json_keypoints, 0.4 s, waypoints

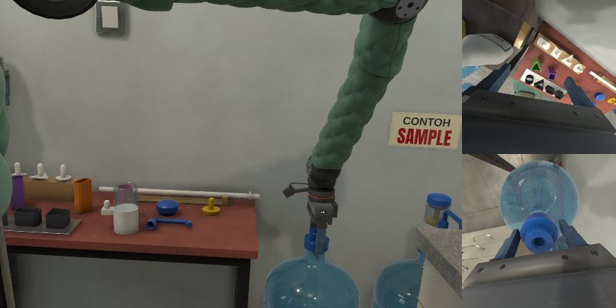R 374 -859 733, 0 0 -100, 95 -31 0, 78. L 740 -14 1058, 0 0 -100, 0 -100 0, 110. Camera -591 -287 1238, 92 -30 -24, -30 -95 5
{"right": {"points": [374.7, -858.6, 852.6, 327.6, -843.4, 732.7, 421.2, -874.1, 732.5]}, "left": {"points": [740.1, -14.4, 1177.8, 739.9, -79.1, 1057.7, 739.8, 50.9, 1057.9]}}

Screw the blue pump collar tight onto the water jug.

{"right": {"points": [374.1, -858.3, 852.8, 333.3, -885.7, 732.7, 415.9, -832.0, 732.9]}, "left": {"points": [739.9, -14.2, 1177.8, 739.8, -79.1, 1057.7, 739.7, 50.9, 1057.8]}}
